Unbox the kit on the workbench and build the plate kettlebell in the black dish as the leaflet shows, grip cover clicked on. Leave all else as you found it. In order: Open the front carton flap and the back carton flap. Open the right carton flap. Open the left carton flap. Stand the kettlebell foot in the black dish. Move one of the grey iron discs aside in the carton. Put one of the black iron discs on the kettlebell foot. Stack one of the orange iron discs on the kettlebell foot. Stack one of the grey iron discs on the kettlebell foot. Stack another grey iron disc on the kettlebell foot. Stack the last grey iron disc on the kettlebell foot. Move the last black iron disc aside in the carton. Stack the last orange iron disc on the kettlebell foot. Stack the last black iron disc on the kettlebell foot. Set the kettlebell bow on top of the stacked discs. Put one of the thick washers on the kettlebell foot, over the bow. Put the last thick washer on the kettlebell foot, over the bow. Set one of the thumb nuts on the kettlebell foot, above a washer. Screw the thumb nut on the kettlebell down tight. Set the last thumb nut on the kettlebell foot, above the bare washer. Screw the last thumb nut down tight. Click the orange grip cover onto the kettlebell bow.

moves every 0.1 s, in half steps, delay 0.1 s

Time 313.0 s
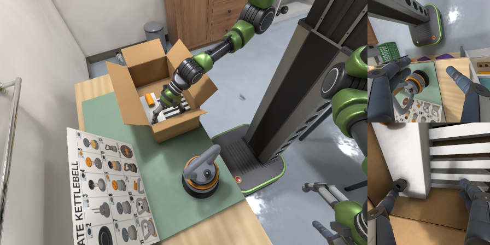C557 R475661364481597482588525541120t500430645i512568647m488568646e568591433 L578628268497590543506543410070t500544645i512457647m488457647e608591338

hold
R502502504500502500500
hold
hold
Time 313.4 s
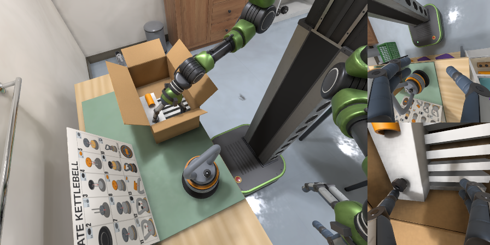C557 R476661366480597483589525538119t500431646i512568647m488568646e568591434 L578628268497590543506543410070t500544645i512457647m488457647e608591338

Rt500501500
R502496502
R502494502
R502484502
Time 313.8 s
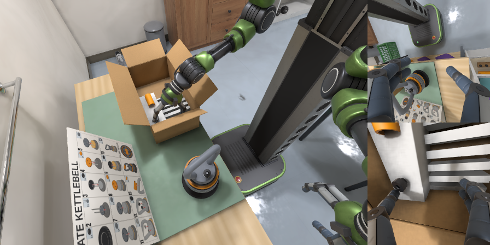C557 R476661366480597483589525538119t500432646i512568647m488568646e568591434 L578628268497590543506543410070t500544645i512457647m488457647e608591338

R502474502t500499500
R500470500
R500478500
hold
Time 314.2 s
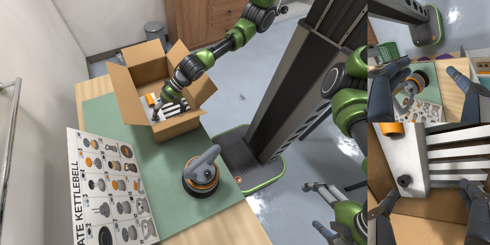C557 R476658366480597483589525538119t500431646i512568647m488568646e569591435 L578628268497590543506543410070t500544645i512457647m488457647e608591338

hold
hold
R498494502500508498500t500504500i500497500m500495500
R494492503498516496500t500512500i500489500m500488500
R491488505497522494500t500512500m500488500
